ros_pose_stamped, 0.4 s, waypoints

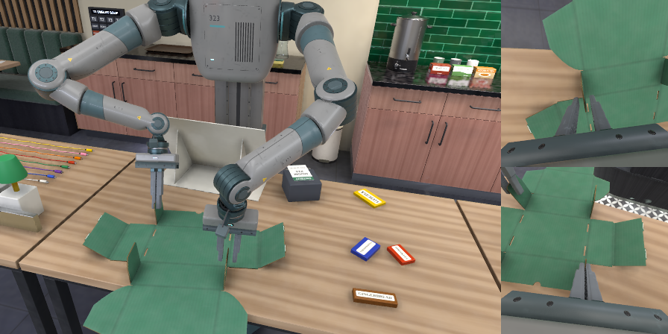R 450 -192 63, 46 6 -88, 6 -100 -3, 2. L 647 72 65, -17 -7 -98, 6 -100 6, 26. Base. Camera 1335 181 724, -87 -7 -48, -11 99 4
right_pose: {position: {x: 0.4503, y: -0.1923, z: 0.0633}, orientation: {x: -0.970, y: -0.027, z: -0.240, w: 0.022}}
right_gripper: {position: 0.0020}
left_pose: {position: {x: 0.6471, y: 0.0716, z: 0.0651}, orientation: {x: 0.995, y: 0.027, z: -0.087, w: 0.035}}
left_gripper: {position: 0.0264}
base: {forward: 0.0000, left: 0.0000, turn_left: 0.000}

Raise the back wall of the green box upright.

right_pose: {position: {x: 0.4507, y: -0.1933, z: 0.0634}, orientation: {x: -0.971, y: -0.027, z: -0.238, w: 0.024}}
right_gripper: {position: 0.0000}
left_pose: {position: {x: 0.6475, y: 0.0711, z: 0.0649}, orientation: {x: 0.995, y: 0.027, z: -0.084, w: 0.035}}
left_gripper: {position: 0.0004}
base: {forward: 0.0001, left: 0.0002, turn_left: 0.001}
